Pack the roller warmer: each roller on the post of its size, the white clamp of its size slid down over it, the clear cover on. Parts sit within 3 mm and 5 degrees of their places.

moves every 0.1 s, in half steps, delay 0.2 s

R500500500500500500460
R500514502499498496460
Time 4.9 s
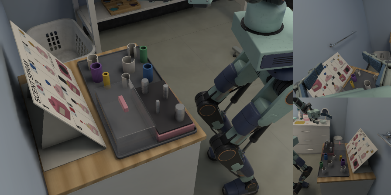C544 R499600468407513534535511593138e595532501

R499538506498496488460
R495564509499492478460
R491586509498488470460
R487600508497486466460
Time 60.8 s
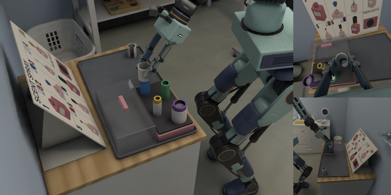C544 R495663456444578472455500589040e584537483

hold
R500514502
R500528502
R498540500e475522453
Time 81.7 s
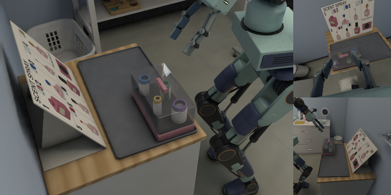C544 R522631447443578476462500592076e611533522

hold
hold
hold
hold
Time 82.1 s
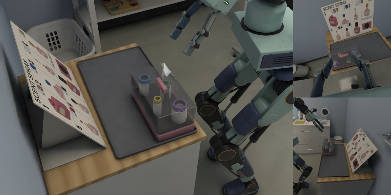C544 R522631446443579476462500592076e611533522

hold
hold
hold
hold
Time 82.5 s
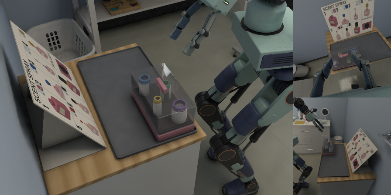C544 R522631446443579476462500592076e611533522

hold
hold
hold
hold
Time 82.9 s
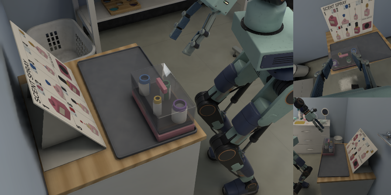C544 R522631446443579476462500592076e611533522

done
